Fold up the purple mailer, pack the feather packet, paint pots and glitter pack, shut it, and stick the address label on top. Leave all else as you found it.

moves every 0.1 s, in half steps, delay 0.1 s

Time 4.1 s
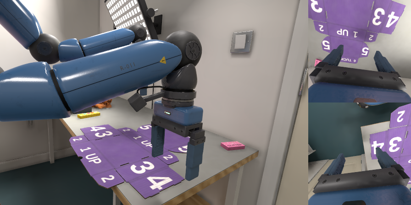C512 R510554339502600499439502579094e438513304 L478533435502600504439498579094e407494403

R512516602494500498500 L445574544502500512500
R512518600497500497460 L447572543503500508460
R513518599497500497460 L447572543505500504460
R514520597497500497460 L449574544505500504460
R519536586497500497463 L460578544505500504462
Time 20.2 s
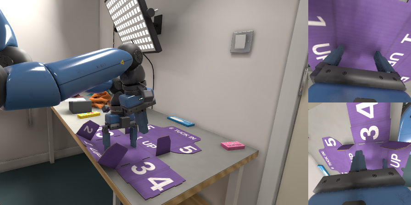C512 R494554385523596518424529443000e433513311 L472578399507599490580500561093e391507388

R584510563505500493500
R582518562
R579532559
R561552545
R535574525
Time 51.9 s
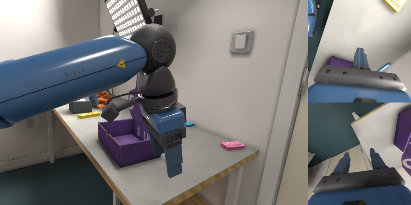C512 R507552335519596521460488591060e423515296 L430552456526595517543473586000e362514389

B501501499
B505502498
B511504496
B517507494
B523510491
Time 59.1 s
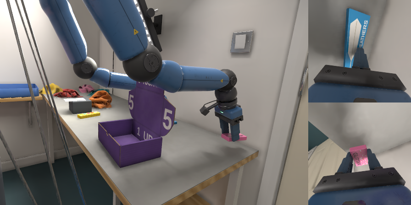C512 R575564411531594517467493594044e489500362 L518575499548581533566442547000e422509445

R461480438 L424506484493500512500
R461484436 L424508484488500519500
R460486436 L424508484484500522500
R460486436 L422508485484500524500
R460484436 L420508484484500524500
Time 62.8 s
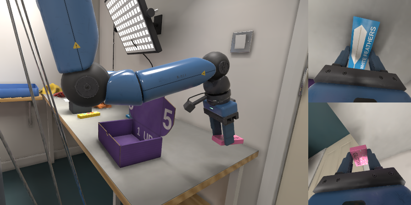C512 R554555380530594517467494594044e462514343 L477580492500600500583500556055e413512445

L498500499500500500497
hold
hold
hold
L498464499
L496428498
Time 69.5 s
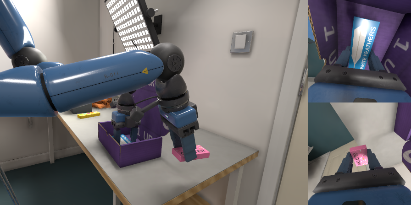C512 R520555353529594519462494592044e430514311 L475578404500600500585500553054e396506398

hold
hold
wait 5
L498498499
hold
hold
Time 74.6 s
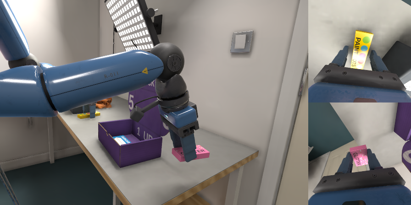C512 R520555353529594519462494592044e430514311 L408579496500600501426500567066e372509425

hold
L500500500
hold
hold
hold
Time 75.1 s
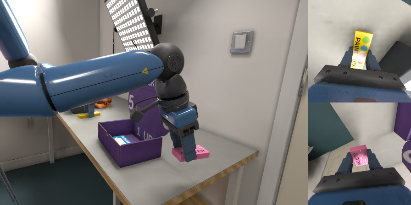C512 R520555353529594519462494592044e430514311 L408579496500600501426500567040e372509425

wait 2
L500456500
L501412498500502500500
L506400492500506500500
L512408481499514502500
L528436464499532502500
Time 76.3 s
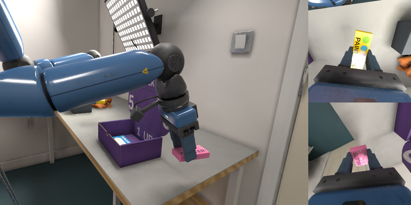C512 R520555353529594519462494592044e430514311 L420556479499600500469499595040e372511417

L547500435500556500500
L548500436498556499500
L548500436498558499500
L547500435500558500500
L547500435500558500500
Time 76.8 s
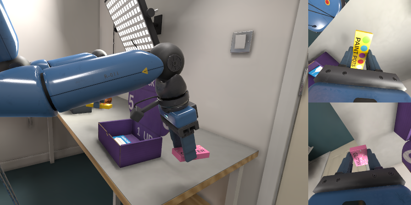C512 R520555353529594519462494592044e430514311 L434556461500600501525499597040e373512410

L546498437498556499500
L546498437498556499500
L548500436500556500500
L552500433500550500500
L554500427498544499500
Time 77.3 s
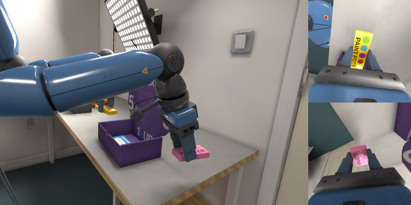C512 R520555353529594519462494592044e430514311 L447556443500600501571500570040e377512406

L556498423498532499500
L557498420500518500500
L560500419500508500500
L559500421
L559500421
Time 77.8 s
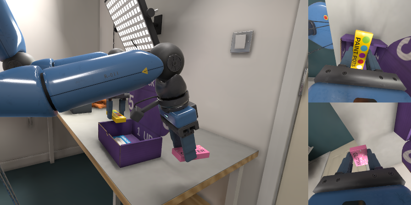C512 R520555353529594519462494592044e430514311 L464556418499600501585500553040e387509401

L556500423
L544504440
L529508460
L513506479
hold
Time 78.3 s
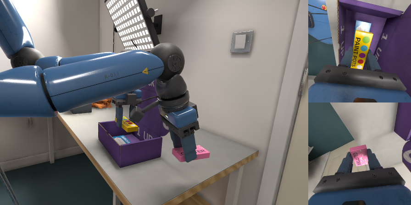C512 R520555353529594519462494592044e430514311 L475558404499600501585500553040e395506398

hold
L499500502
L499504502
L499526502
L499550502498500499500
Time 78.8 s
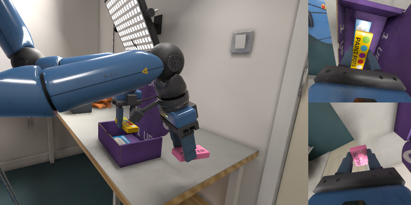C512 R520555353529594519462494592044e430514311 L475559404500600501585500553040e395506398

L499562502
L499560502
L500548500
L500534500501500498514
L498516499
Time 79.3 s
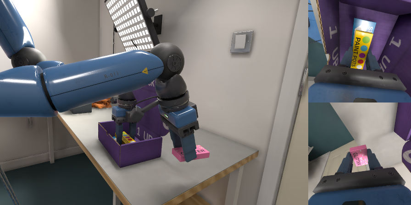C512 R520555353529594519462494592044e430514311 L475574405500600500585500553040e395506398

L498504499
hold
hold
hold
R466500520500494500500 L500458500
R435500542500486500500 L499416502500500500476
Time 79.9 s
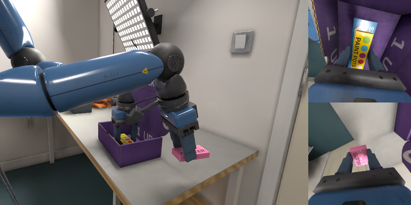C512 R519555354529594519462494592044e428514311 L474575405500600500585500553054e395506398

R436500540499468497500 L489406511
R450500531499452497500 L479416524
R461500527501444498500 L465442544494498498500
R466500525501444498500 L451468562489498495500
R464502524498444499500 L443482569483500493500
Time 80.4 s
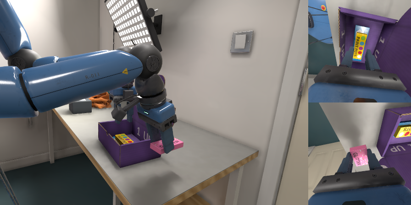C512 R505555363523593527433495574044e423515309 L470555410502600498584499554030e391508400

R461500525498444499500 L442486571479500489500
R461500525501444498500 L450484574476500486500
R463500526501444498500 L460482576476500486500
R467500527499442497500 L475480581476498484500
R473500530499444497500 L489478584480498481500
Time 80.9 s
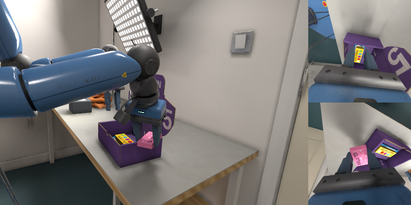C512 R494555371506593535403497523044e423515310 L456549433515596476584500554030e379511409

R474500530499444497500 L496476587480498481500
R474500530499444497500 L502476585482496482500
R475500535501444498500 L519472573482498486500
R478500536500444500500 L540468555483500493500
R479500541498450499500 L549474529489504500500
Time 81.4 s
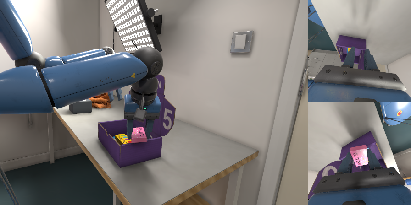C512 R487556379491594534403500475044e428514314 L457543453530587460583497556030e383507421

R476500548499458497500 L546484508493506506500
R469500565501474498500 L527492498
R466500577
R467498569 L498498499
R475498550
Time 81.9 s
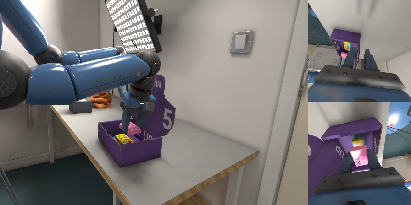C512 R480556395482594529416500446044e434511323 L466539457527585454585502553030e392500429

R489498526
L501500498
hold
R501500498
hold
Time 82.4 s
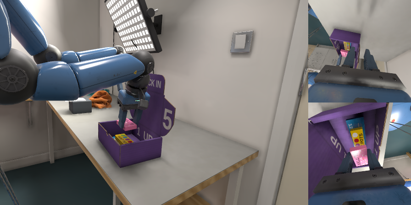C512 R477556402482594529416500446044e434510326 L466539457527585454584502554030e392500429

hold
L497500501
R498498499 L499500502
hold
L500500500
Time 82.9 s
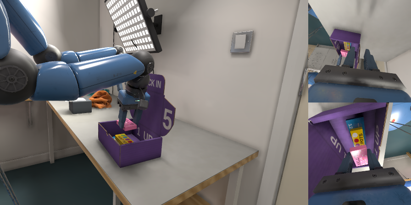C512 R477556402482594529416500446044e434510326 L465539457527585454584502554030e392500429

hold
hold
R500520500
R502540501
R501548498499502502500
R501544498
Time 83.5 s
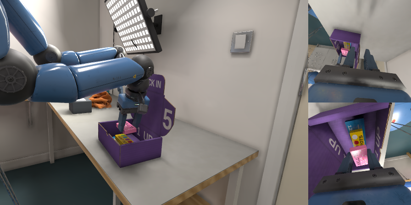C512 R477560402482594529416500446044e434511325 L465539457527585454584502554030e392500429

R500536500
R500524500501500498515
R500512500
R498504499
hold
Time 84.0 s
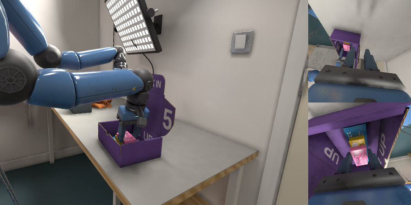C512 R477569402482594529415500447059e434511325 L465539457527585454584502554030e392500429

hold
hold
R501458498
R504420491500500500471
R516424468
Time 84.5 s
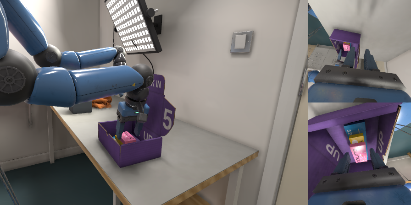C512 R477563401482594529415500447059e434511325 L465539457527585454584502554030e392500429

R526446444499500502500
R533464427503500503500
R538478418507500505500
R546482421506500507500
R553480429508500508500
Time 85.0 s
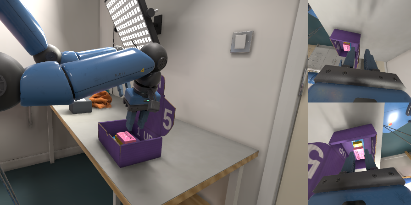C512 R487550382479592533415499447030e434512318 L465539457527585454584502554030e392500429

R564478440510502506500
R574478453512504503500
R579476457513504499500
R578474463513504499500
R574472488510502502500
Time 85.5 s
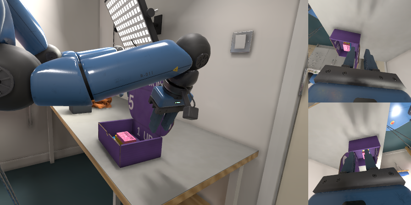C512 R507544368478587544414504450030e446509315 L465539457527585454584502554030e392500429

R567470515504500506500
R547474533499496508500
R525482539495494511500
R509492525
R501496507499498502500
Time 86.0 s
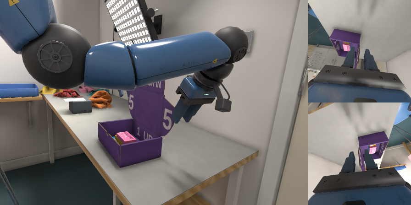C512 R518539374470585544415497447030e461500321 L466539457527585454584502554030e392500429

hold
hold
hold
hold
R490504520499500497500 L510504482
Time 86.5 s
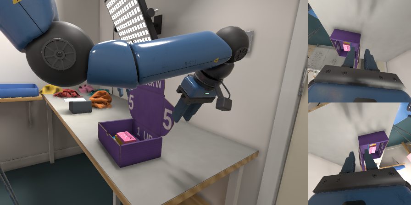C512 R518538374469585544415497447030e461500321 L465539457527585454584502554030e392500429

R478508536 L522506462
R472510542 L525506454
R473508539500498500470 L524504458500500500471
R484504524 L515502474
hold
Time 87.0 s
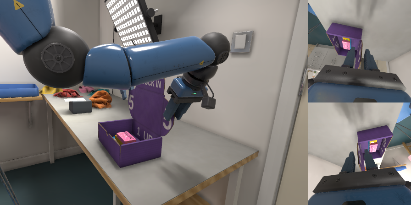C512 R512540383470585543416498446030e458501324 L471541447527585454585502553030e393501425

hold
hold
hold
hold
hold
R498498499500502500500 L500500500500496500500
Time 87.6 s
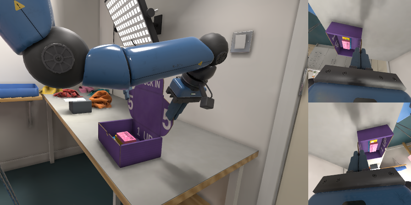C512 R512541384470585543416498446006e458502325 L471541447527585454584502554006e393502425

R494498498500516500500 L495498496500484500500
R489498495501530498500 L490498492499472502500
R485498494501536498500 L488498488501466503500
R483498493500536500500 L488498486502464501500
R484498496500536500500 L488500486500464500500
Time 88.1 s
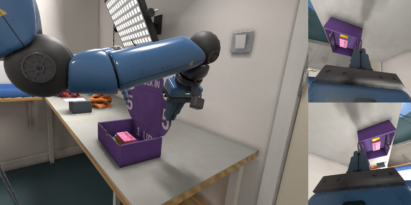C512 R510540383481585549406498466006e449507320 L469540446536585461571503571006e386507419

R484500498500536500500 L491500485500464500500
R485500500500536500500 L493500486502464501500
R484500502498536499500 L495500485502464501500
R483500504498536499500 L496500483500464500500
R483500504501536498500 L496500483500466500500
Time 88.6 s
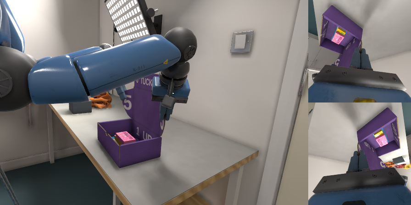C512 R506540382499586552400498500006e437512316 L467540443547585477542502591006e376512410

R483500504501534498500 L496500483500466500500
R483498504500534500500 L497500481502464501500
R484500506500536500500 L499498482502464501500
R486500507498536499500 L501498483500464500500
R484500506498536499500 L501500483500464500500
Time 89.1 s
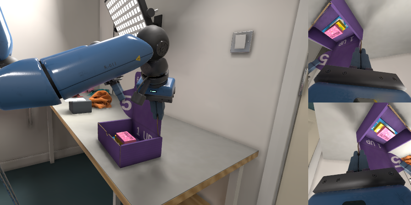C512 R502540382517586549406499534006e427514312 L466540439551586494509501600006e369514402

R485498509500536500500 L502500484500466500500
R485500509501534498500 L502500484500466500500
R485500509501534498500 L502500484502464501500
R485500509502536496500 L502500484503464499500
R485500509504536495500 L502500484503466497500
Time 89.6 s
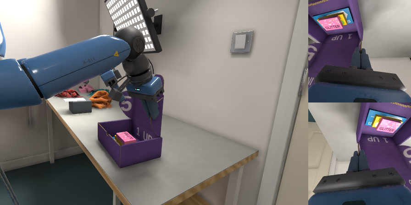C512 R499540384531586541421500561006e422515311 L466540435550586511478501597006e366514399

R485502509504534495500 L502502484502466494500
R485502509504534495500 L502502484503466493500
R484506506508530490500 L499504482506470490500
R482510501511524485500 L494510482510476482500
R480514496516516478500 L488512482512482477500
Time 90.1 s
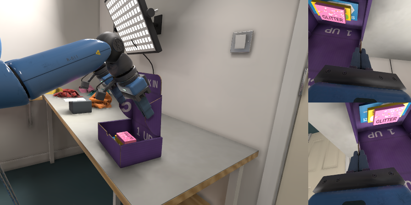C512 R495541386549581531445500584006e418515308 L466541431549582530447500585006e362515396

R480516492519512475500 L485516483515488474500
R480520490520506474500 L484518487519494471500
R482522490519500471500 L483522489519500469500
R485524489519498469500 L482524490519502471500
R487526490519498469500 L484526491519502471500
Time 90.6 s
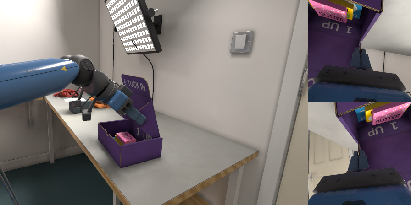C512 R490546384570561538453498588006e408514293 L462546427564561547440503580006e345514394

R487526490517498470500 L485526494520502472500
R489526489514496471500 L487526495522504474500
R493524491512492470500 L488526497522508479500
R495524491507488473500 L489524500522512483500
R498516495503490482500 L494516500515508489500
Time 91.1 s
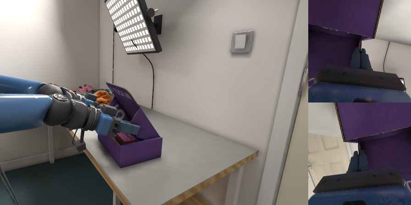C512 R486552381581531549449498586006e404512284 L458552425579532553444502583006e335513395

hold
L499500502500500500500
hold
hold
R500500500500500500514
